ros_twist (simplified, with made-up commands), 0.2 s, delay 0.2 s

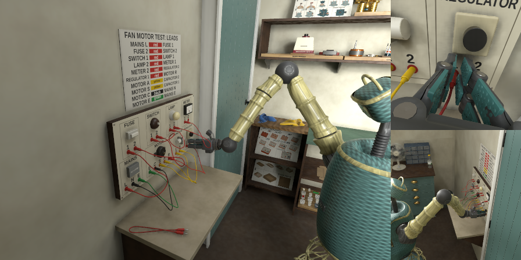R 838 -301 961, 94 -28 -17, -31 -93 -18, 11. Base. Camera 617 922 1500, 15 -93 -34, -99 -17 2

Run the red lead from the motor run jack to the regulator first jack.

twist: {linear: {x: -0.018, y: 0.006, z: 0.000}, angular: {x: 0.00, y: 0.00, z: 0.00}}
gripper: {position: 0.000}
cmd_vel: {linear: {x: 0.000, y: 0.000}, angular: {z: 0.00}}
